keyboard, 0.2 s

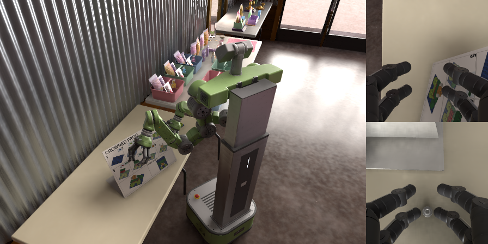R -98 1238 1423, -41 78 -48, -76 0 65, 28, tips 18 -22 147, 18 22 147, -18 17 146, -18 -17 146. L -244 1052 1032, -34 77 -54, -85 -1 52, 43, tips 18 29 146, 18 -30 147, -18 -30 147, -18 30 146. Base. Camera 1279, 0 60 80, 100 -1 0

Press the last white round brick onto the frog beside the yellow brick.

R> middle 0 -14 -8 ring 0 14 -8
